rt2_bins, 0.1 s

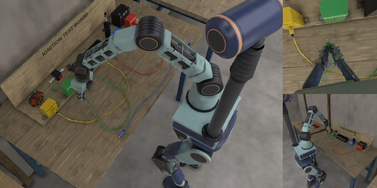R 557 245 903, 21 4 -98, 13 -99 -1, 12. Base. Camera -104 743 2078, 29 -47 -83, -85 -53 0

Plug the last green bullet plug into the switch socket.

0 136 125 124 128 129 121 255 128 128 128
